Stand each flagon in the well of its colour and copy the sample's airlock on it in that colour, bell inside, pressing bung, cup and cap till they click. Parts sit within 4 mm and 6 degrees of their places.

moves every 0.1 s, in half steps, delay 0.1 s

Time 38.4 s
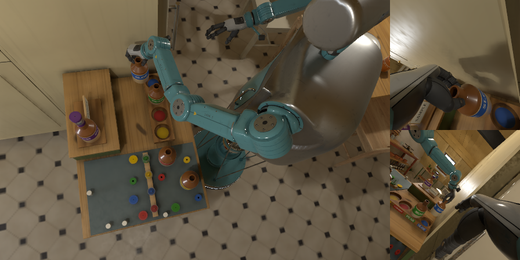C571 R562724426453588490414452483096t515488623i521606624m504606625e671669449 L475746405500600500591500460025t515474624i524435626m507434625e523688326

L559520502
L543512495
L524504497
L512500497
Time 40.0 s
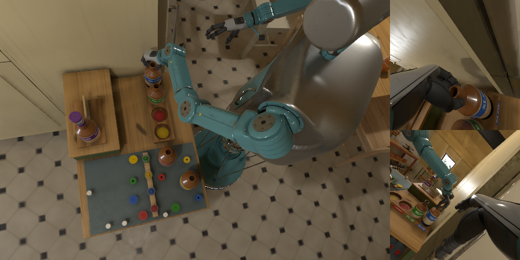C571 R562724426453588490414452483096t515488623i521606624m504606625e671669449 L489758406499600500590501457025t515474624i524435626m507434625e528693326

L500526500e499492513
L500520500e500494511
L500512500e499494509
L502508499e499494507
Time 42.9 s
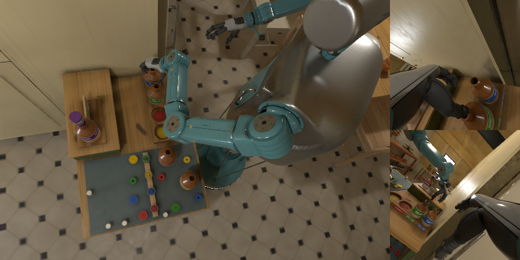C571 R562724426453588490414452483096t515488623i521606624m504606625e671668449 L492748389499600500593501462062t515491624i524415626m506415625e516692309

L520488395497482499500e490504411
L522492394497482499500e497504413
L522492394500480500500e503502412
L521496392500480500500e506498413
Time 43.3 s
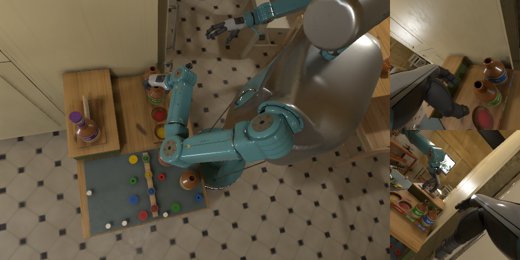C571 R562724426453588490414452483096t515488623i521606624m504606625e671668449 L496745367499600500597501474062t515491624i524415626m506415625e514694289

L521498392497480499500
L521500392497480499500
L522500394499480498500
L522502394500480500500
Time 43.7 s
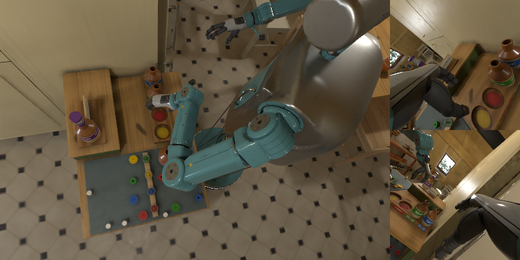C571 R562724426453588490414452483096t515488623i521606624m504606625e671668449 L501744345499600500599501488062t515491624i524415626m506415625e516693271

L522506394498482501500
L522510394498484501500e514458419
L522514394499484498500
L520518399499486498500
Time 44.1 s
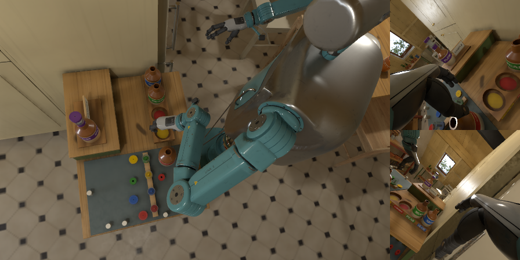C571 R562724426453588490414452483096t515488623i521606624m504606625e671668449 L506746319499600500600501502062t515491624i524415626m506415625e521683248

L518526411500490500500
L513532432500494500500
L508534460
L504526483
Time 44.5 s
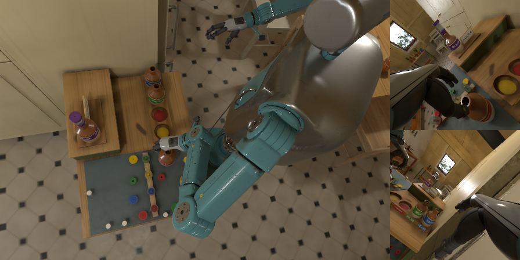C571 R562724426453588490414452483096t515488623i521606624m504606625e671668449 L508752305499600500600500507062t515491624i524415626m506415625e524676239

L500512496
hold
hold
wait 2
L503522501t500493500i500504500m500506500
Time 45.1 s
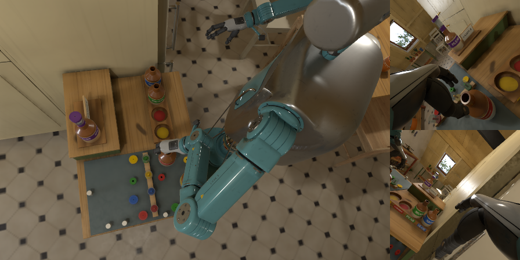C571 R562724426453588490414452483096t515488623i521606624m504606625e671668449 L509753304500600500600500507062t515491624i524415626m506415625e524677239

L503546501t500487500i500510500m500511500
L503558501t500487500i500511500m500512500
L500554500t500489500i500512500m500512500
L502538499t500490500i500513500m500513500
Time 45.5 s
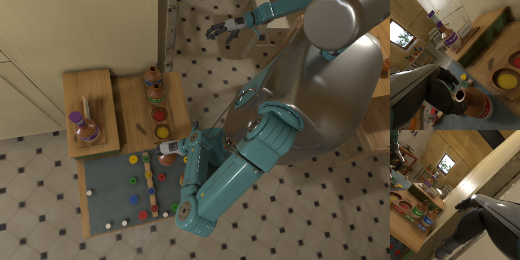C571 R562724426453588490414452483096t515488623i521606624m504606625e671668449 L509762304500600500600500507039t515479624i524425626m506426626e526682241

L502520499t500490500i500514500m500512500
Lt500502500i500507500m500501500
Lt501494498i499503499m500504498
L502506499499500498500t502482495i498507497m499509496
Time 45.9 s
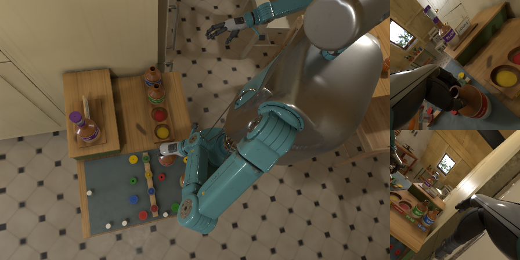C571 R562724426453588490414452483096t515488623i521606624m504606625e671668449 L509766304499600500600501507027t515476625i525435627m507433627e527683242

Lt503472490i498512495m499513494
Lt503470490i498513495m499514494
L502502499i498514495m500515494
hold
Lt502471490
hold
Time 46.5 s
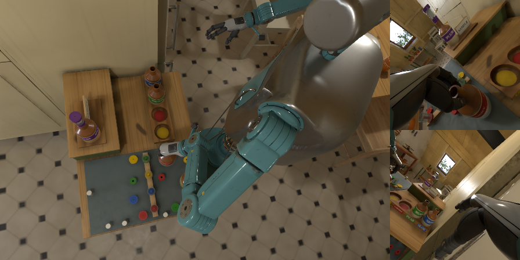C571 R562724426453588490414452483096t515488623i521606624m504606625e671668449 L509766304500600500600500507025t516474624i525436625m507434625e527683242

L500496500
L500484500
L500468504e488486496
L497452514501504502500e483480496
L494444528500510500500
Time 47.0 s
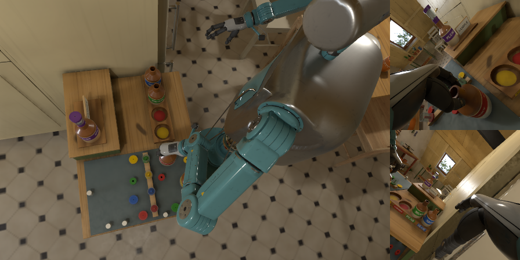C571 R562724426453588490414452483096t515488623i521606624m504606625e671669449 L509764304500600500600500507025t515474624i525436625m507434626e526682242

L492452544500514500500
L486468562500520500500
L485480580500528500500
L482486589500532500500
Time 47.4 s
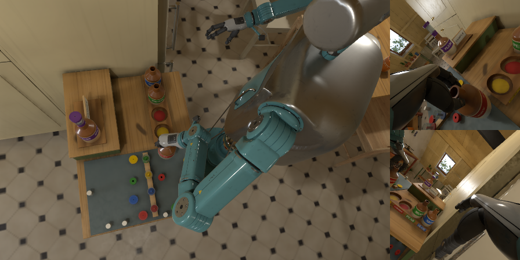C571 R562724426453588490414452483096t515488623i521606624m504606625e671668449 L507755315500600499600500495025t515474624i525436625m507434626e522683246

L482490594500536500500
L482492594500538500500
L483488591503538501500e474512554
L483484591503534501500e471506555
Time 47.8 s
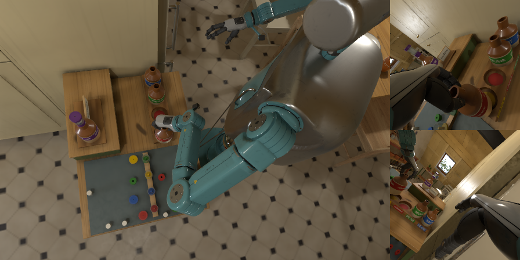C571 R562724426453588491414452483096t515488623i521606624m504606625e671668449 L504754332500600499596499472025t515474624i525436625m507434626e519687255

L481480592502532499500
L483480587500528500500
L485482575500522500500
L490488556502512499500
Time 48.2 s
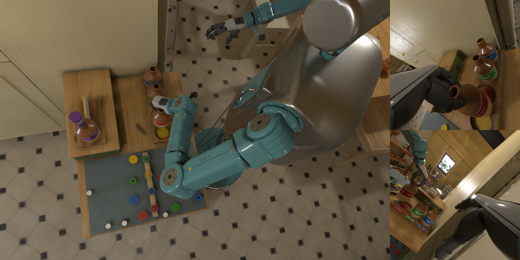C571 R562724426453588490414452483096t515488623i521606624m504606625e671669449 L500752353500600499586500449025t515474624i525436625m507434626e513689270

L494496537502506499500
L497502519
hold
hold
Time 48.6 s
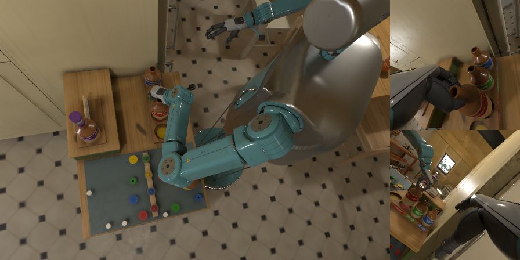C571 R562724426453588490414452483096t515488623i521606624m504606625e671669449 L498752360500600499584499445025t515474624i525436625m507434626e513690274

Lt504471490
hold
hold
hold
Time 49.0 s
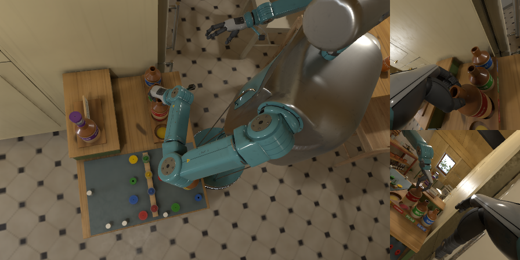C571 R562724426453588490414452483096t515488623i521606624m504606625e671669449 L498752360500600499584500445025t516474624i525436625m507434626e513690274

hold
L501504502499500503500
L502514504497500503500
L503524503
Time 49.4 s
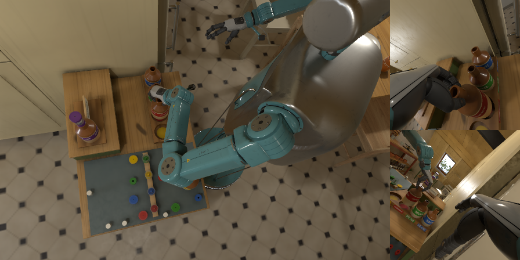C571 R562724426453588490414452483096t515488623i521606624m504606625e671669449 L498753360499600499584500445025t516474624i525436625m507434626e514691275

L503530501
L502534499
L500532500
L500526500e505506507
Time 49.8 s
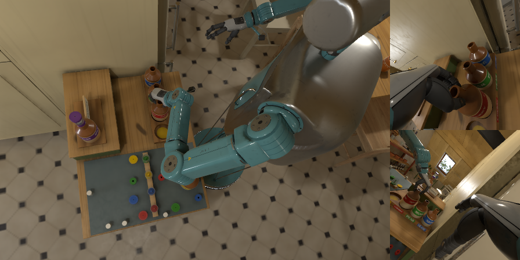C571 R562724426453588490414452483096t515488623i521606624m504606625e671669449 L499760360499600498584500445025t516474624i525436625m507434626e515693276

L500520500e503504507
L500512500e502502506
L502508499e502502504
hold
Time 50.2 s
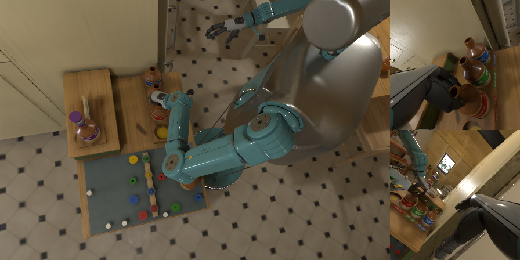C571 R562724426453588490414452483096t515488623i521606624m504606625e671668449 L498765360499600498584500445025t516474624i525436625m507434626e517695277

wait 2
L502504499t502478493i497511497m499512496
L500502500t501492498i499504499m500504499
Lt500501500i500499500m500499500
Lt500501500m500499500
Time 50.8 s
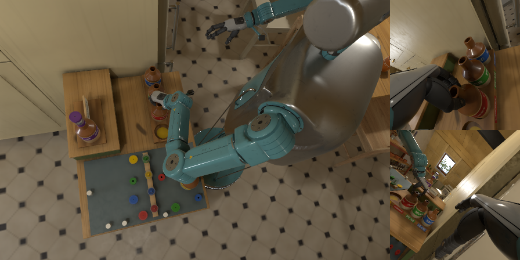C571 R562724426453588490414452483096t515488623i521606624m504606625e671668449 L498765360499600498584500445026t515475624i525435625m507433626e517695277

Lt500501500i500498500m500498500
Lt501502500i500498500m500498500
Lt501505500i500494500m500495500
Lt500505500i499493500m500494499
Lt499502500i499495500m500496499
hold
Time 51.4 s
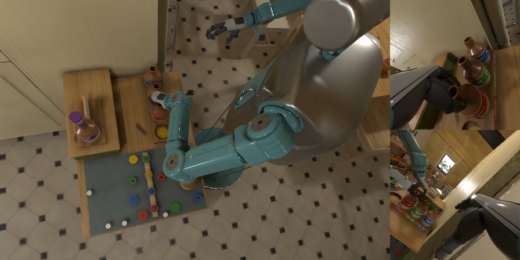C571 R562724426453588490414452483096t515488623i521606624m504606625e671668449 L498766360499600498584500445038t516480624i525428625m507427626e517695277

L500490500t500503500i500496500m500496500
L500476500t500509500i500490500m500491500
L500464500t500510500i500489500m500490500
L500456500
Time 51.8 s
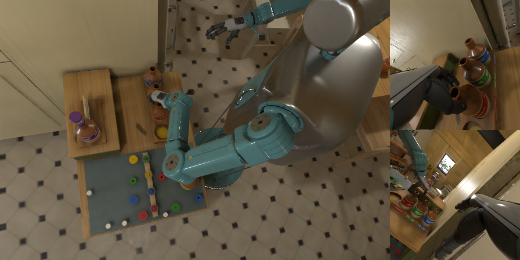C571 R562724426453588490414452483096t515488623i521606624m504606625e671668449 L498763360499600498584500445047t515484624i524422626m507422625e516694277

L503458492500498500500t500504500
L510464477500496500500
L522476452500490500500
L534490424500482500500e512490443
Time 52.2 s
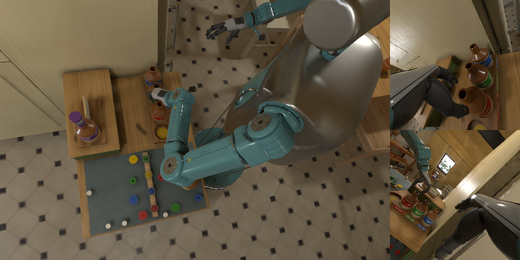C571 R562724426453588490414452483096t515488623i521606624m504606625e671668449 L499755358499600499584500446062t515491624i524415626m507415625e515692274

L542500407500472500500e519492436
L544504402500466500500
L543506405500462500500
L540506408500462500500
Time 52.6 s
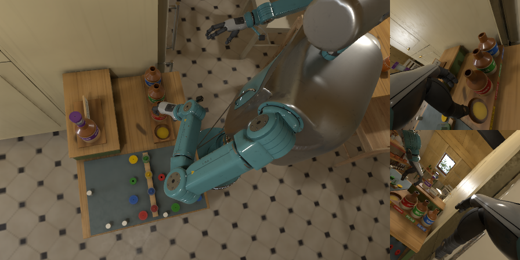C571 R562724426453588490414452483096t515488623i521606624m504606625e671668449 L508754338499600499594501466062t515492625i524415626m507415625e520690257

L538506413500460500500
L537504416500460500500
L538502418500462500500e521488461
L538500418499462498500
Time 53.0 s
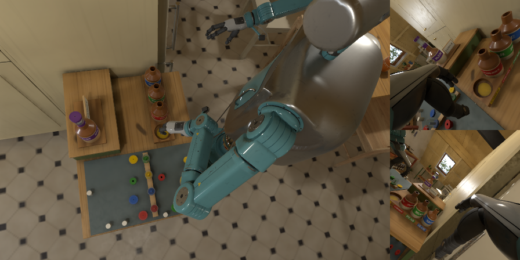C571 R562724426453588490414452483096t515488623i521606624m504606625e671668449 L515755322499600499600501491062t515492625i524415626m507415625e526689250

L537498416499462498500
L538498413500460500500
L540496408500462500500
L543494403500462500500
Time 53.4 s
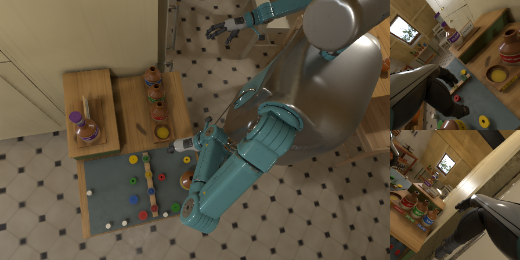C571 R562724426453588490414452483096t515488623i521606624m504606625e671669449 L523754304500600500598500519062t515492625i524415626m507415625e530685241

L543492403500466500500
L542492407500472500500
L536496423500482500500
L522504448498492501500
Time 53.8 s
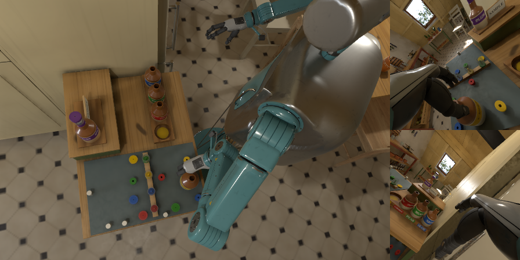C571 R562724426453588490414452483096t515488623i521606624m504606625e671669449 L533752281500600501590500543062t515492625i524415626m507415625e534673230

L513508473
L504506490
L501502497499500498500
hold
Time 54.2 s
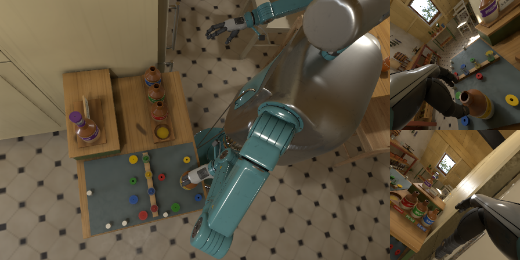C571 R562724426453588490414452483096t515488623i521606624m504606625e671669449 L535753276499600500589501545062t515492625i524415626m507415625e534672229

hold
hold
L500524500t500494500i500505500m500505500e499512507
L497546499t500489500i500511500m500511500
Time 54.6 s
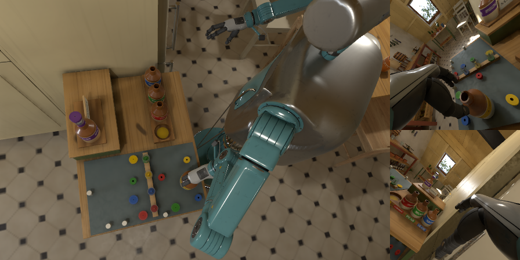C571 R562724426453588490414452483096t515488623i521606624m504606625e671669449 L535754276500600500589500545062t515492625i524415626m507415625e534672229

L496556500t500488500i500512500m500512500
L499554498t500489500i500512500m500512500
L500538500t500490500i500513500m500512500
L500518500t500490500i500513500m500512500
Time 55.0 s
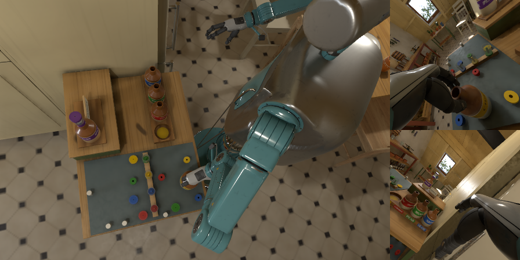C571 R562724426453588490414452483096t515488623i521606624m504606625e671669449 L535765276500600500589500545034t515478625i524430626m507430625e536677231

L500506500t500489500i499506500m500501500
Lt501491497i498504498m499504498
L503504501t502480493i498508496m499509495
Lt503472489i498514495m499514494
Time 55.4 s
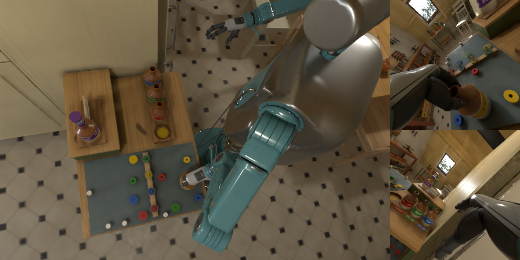C571 R562724426453588490414452483096t515488623i521606624m504606625e671669449 L535766276500600500589500545026t515475624i524434625m506433625e536678231

Lt503473491
Lt503473491i498515496m500514495
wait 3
L500490500
L499478503
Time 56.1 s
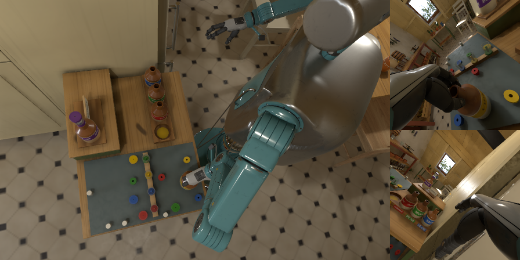C571 R562724426453588490414452483096t515488623i521606624m504606625e671669449 L535766276500600500589500545025t515474624i525435626m506434625e536678231

L486470508
L474466517500502500500
L455466533500508500500
L442474547500512500500
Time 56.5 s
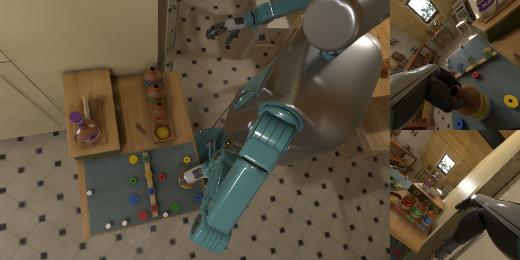C571 R562724426453588490414452483096t515488623i521606624m504606625e671669449 L531761278500600500590500544025t515474624i525435626m506434625e534676231

L433482559500518500500
L435488568500520500500
L439488574501522502500e476518531
L445488576501524502500e475520534
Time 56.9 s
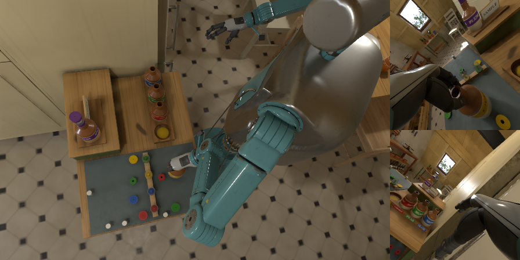C571 R562724426453588490414452483096t515488623i521606624m504606625e671668449 L516758293500600500595500530024t515474624i526435626m506434625e529679236

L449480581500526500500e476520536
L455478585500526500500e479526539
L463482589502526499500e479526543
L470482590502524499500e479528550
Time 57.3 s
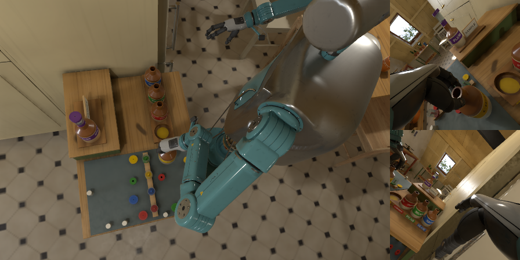C571 R562724426453588490414452483096t515488623i521606624m504606625e671669449 L507756311500600499599500512024t515474624i526435626m506434625e524684245

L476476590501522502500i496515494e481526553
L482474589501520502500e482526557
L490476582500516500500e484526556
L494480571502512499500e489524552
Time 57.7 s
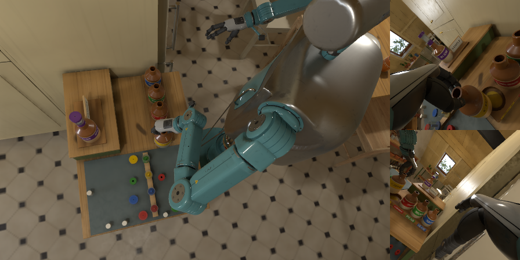C571 R562724426453588490414452483096t515488623i521606624m504606625e671668449 L503752327500600499600500499024t515474624i525435625m506434625e521689254

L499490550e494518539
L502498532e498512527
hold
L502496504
